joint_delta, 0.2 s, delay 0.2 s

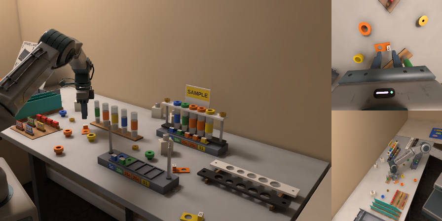R joints -22 55 33 69 -29 64 -93, 553 413 75, -1 1 -100, 51 86 0, 29. Torso joints 541. Base. Camera -10 -868 582, 59 74 -33, 78 -62 2

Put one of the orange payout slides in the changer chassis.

R493524500488488492472500 B500500500
